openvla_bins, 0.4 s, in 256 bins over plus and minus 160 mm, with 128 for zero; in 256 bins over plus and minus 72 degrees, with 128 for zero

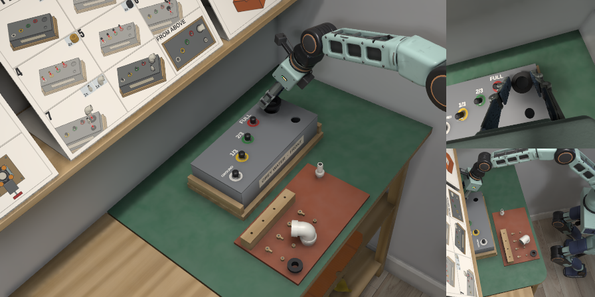R 132 -145 1427, -32 37 87, 64 -60 49, 52. Base. Camera 1871, -10 -69 -71

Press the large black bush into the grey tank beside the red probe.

128 130 130 128 128 128 80 128 128 128
